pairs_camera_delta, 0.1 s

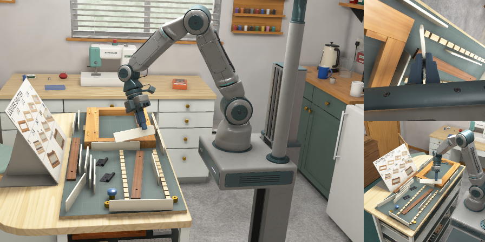R -154 24 1703, 26 96 -6, 63 -22 -75, 4. Base. Camera 708, 6 -94 -33

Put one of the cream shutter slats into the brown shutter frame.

position x=-30 y=-19 z=+51 rotation rx=-6.3 ry=+15.0 rz=+1.5 grip=-4 | base forward=+0 left=+0 turn_left=+0.0
